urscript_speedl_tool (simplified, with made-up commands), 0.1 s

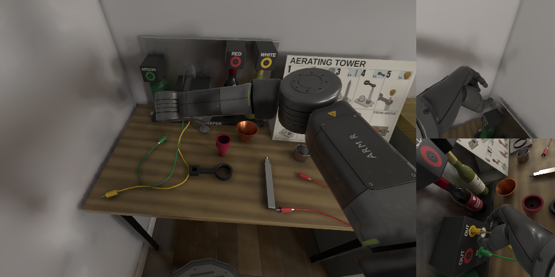R -26 391 527, -16 45 88, 90 42 -5, 19, tips 15 23 124, 15 72 125, 7 42 73, -10 41 63, -22 38 59. L -149 23 470, -3 50 87, 93 34 -16, 17, tips 15 -24 124, 15 -70 125, 7 -44 74, -10 -40 66, -22 -40 59. Base. Head -7 44. Camera 1351, 1 74 68, 100 -1 0

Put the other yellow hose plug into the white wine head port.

right: speedl(in_tool([0.000, -0.004, -0.071, 0.00, 0.00, 0.00]), a=5)
right: rq_move(207)
right: set_thumb([0.000, 0.000, 0.000])
right: set_index([0.003, -0.013, 0.001])
right: set_middle([0.000, 0.000, 0.000])
right: set_ring([0.000, -0.001, 0.011])
right: set_little([0.000, 0.000, 0.000])
left: speedl(in_tool([0.000, 0.000, 0.000, 0.00, 0.00, 0.00]), a=5)
left: rq_move(209)
left: set_thumb([0.000, 0.000, 0.000])
left: set_index([0.000, 0.000, 0.000])
left: set_middle([0.000, 0.000, 0.000])
left: set_ring([0.000, 0.000, 0.000])
left: set_little([0.000, 0.000, 0.000])
set_base([0.000, 0.000, 0.00])
set_head([0.00, 0.00])
